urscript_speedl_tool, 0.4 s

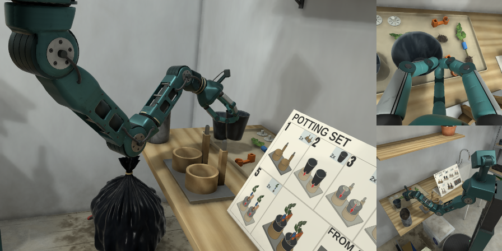R 180 349 1144, 77 64 -6, -21 16 -96, 0, tips 0 -11 152, 6 3 151, -6 4 150. Base. Camera 1367, 2 32 95, 100 -7 0

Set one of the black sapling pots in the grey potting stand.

speedl(in_tool([0.123, 0.150, -0.124, -0.34, 0.32, 0.35]), a=5)
rq_move(255)
set_thumb([0.000, 0.000, 0.000])
set_index([0.000, 0.000, 0.000])
set_middle([0.000, 0.000, 0.000])
set_base([0.000, 0.000, 0.000])
